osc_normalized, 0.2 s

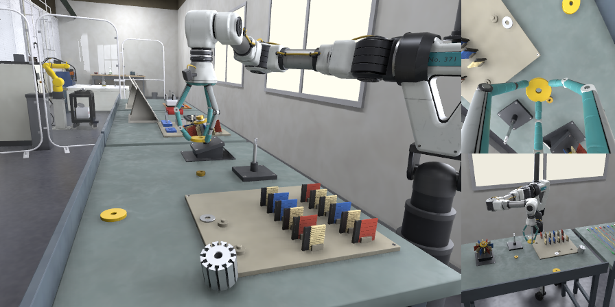R 425 -506 998, 0 0 -100, -9 -100 0, 51, tips 0 -30 198, 27 17 198, -28 18 198. Base. Camera 983 158 1179, -69 -68 -25, -70 71 4

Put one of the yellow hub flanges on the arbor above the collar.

[0.000, 0.003, 0.002, 0.000, 0.000, 0.000, 0.59, 0.000, 0.000, 0.000, 0.000, 0.000, 0.000, 0.000, 0.000, 0.000, -0.034, 0.256, -0.181]
